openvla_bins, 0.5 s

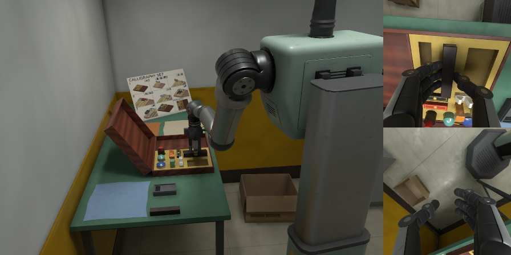R 533 30 1539, 3 91 42, -46 39 -80, 30, tips 0 -25 145, 23 23 147, 0 23 146, -23 23 146. L 19 118 1620, 3 88 47, 6 46 -88, 18, tips 0 20 145, 23 -17 146, 0 -17 147, -23 -17 147. Base. Camera 858, -4 -90 -42

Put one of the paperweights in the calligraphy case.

128 128 128 128 128 128 61 128 128 128 128 128 128 128 128 128 128 128 128 128 132 130 128 128 128 8 128 128 128 128 128 128 128 128 128 128 128 128 128 128 128
